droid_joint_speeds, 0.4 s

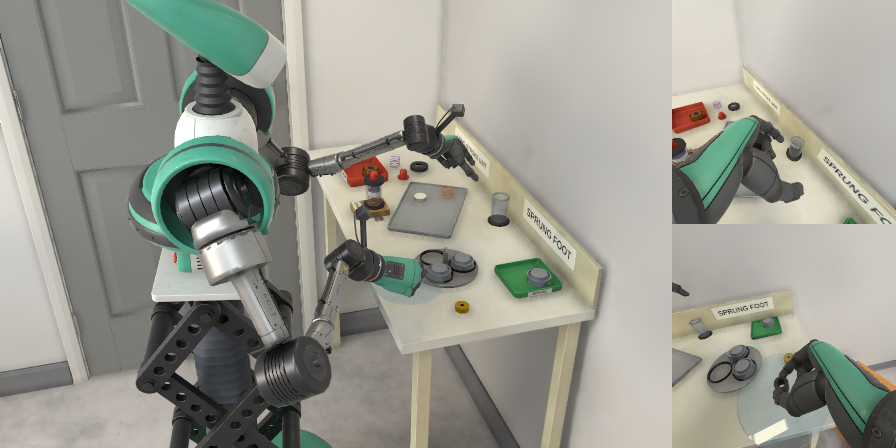R joints 26 35 -71 122 -12 -61 118, 384 52 95, 22 66 -72, 95 -30 1, 8, tips 14 31 124, 15 63 125, 7 45 63, -10 43 56, -22 42 51. L joints 23 28 -15 107 -10 -87 109, 580 327 207, 66 -11 -75, -15 -99 1, 46, tips 16 -5 124, 14 -88 126, 6 -44 74, -10 -40 66, -22 -39 59. Torso joints 330. Base. Camera 165 -1260 1020, 4 86 -51, 100 -7 -3

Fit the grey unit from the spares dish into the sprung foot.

[0.00, 0.00, 0.00, -0.01, 0.00, 0.01, 0.00, 1.00, 0.000, 0.000, 0.000, 0.000, 0.000, 0.000, 0.000, 0.000, 0.000, 0.000, 0.000, 0.000, 0.000, 0.000, 0.000, 0.35, -0.51, -0.48, -0.73, -0.42, 0.19, 0.35, 0.52, 0.000, 0.000, 0.000, 0.000, 0.000, 0.000, 0.000, 0.000, 0.000, 0.000, 0.000, 0.000, 0.000, 0.000, 0.000, 0.002, 0.000, 0.000, 0.000]
